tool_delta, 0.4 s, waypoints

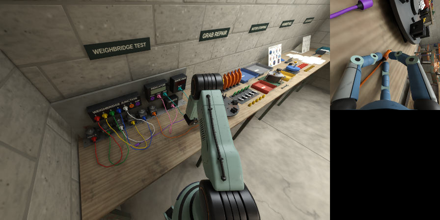R 346 699 613, 69 57 44, 70 -39 -59, 19, tips 0 -16 146, 16 9 147, -14 10 146. Base. Camera 1567, 0 69 72, 100 0 0

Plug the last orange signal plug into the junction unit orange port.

R497500503500499500487t500507501i493496500m505495500
